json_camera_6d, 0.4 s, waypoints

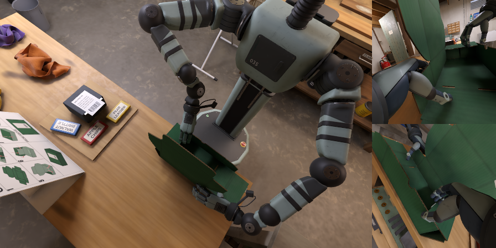R 12 51 799, -7 58 81, -26 78 -57, 40, tips 12 12 105, 18 65 105, 3 66 105, -11 64 101. L 81 254 757, -34 -33 88, 89 19 41, 76, tips 16 4 104, 17 -80 106, 3 -89 105, -11 -90 102. Base. Camera 805, 11 -44 -89
{"right": {"position": [0.012, 0.051, 0.799], "rotation": [0.964, 0.249, -0.093, -0.256, 0.778, -0.573], "gripper": 0.040, "thumb": [0.012, 0.012, 0.105], "index": [0.018, 0.065, 0.105], "middle": [0.003, 0.066, 0.105], "ring": [-0.011, 0.064, 0.101]}, "left": {"position": [0.081, 0.254, 0.757], "rotation": [0.301, -0.924, -0.235, 0.893, 0.186, 0.411], "gripper": 0.076, "thumb": [0.016, 0.004, 0.104], "index": [0.017, -0.080, 0.106], "middle": [0.003, -0.089, 0.105], "ring": [-0.011, -0.090, 0.102]}, "base": [0.000, 0.000, 0.000]}

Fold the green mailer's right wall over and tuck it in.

{"right": {"position": [0.012, 0.052, 0.806], "rotation": [0.970, 0.216, -0.110, -0.238, 0.759, -0.606], "gripper": 0.025, "thumb": [0.013, 0.017, 0.104], "index": [0.017, 0.064, 0.105], "middle": [0.003, 0.066, 0.105], "ring": [-0.010, 0.066, 0.102]}, "left": {"position": [0.081, 0.254, 0.764], "rotation": [0.316, -0.921, -0.229, 0.888, 0.202, 0.413], "gripper": 0.074, "thumb": [0.003, 0.005, 0.102], "index": [0.020, -0.075, 0.107], "middle": [0.003, -0.089, 0.105], "ring": [-0.011, -0.090, 0.102]}, "base": [0.000, 0.000, 0.000]}
